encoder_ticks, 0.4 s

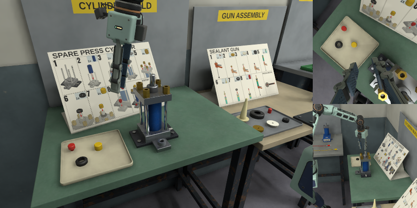R joints -72 46 -61 94 55 60 123, 509 317 214, 12 18 -98, 78 -62 -1, 33. Torso joints 387. Base. Camera -9 458 400, 80 -40 -44, -45 -89 -1
1234,2567,1352,3117,2669,2735,3449,33,387,0,0,2048

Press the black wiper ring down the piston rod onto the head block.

1169,2528,1455,3240,2844,2516,3326,38,388,0,0,2048
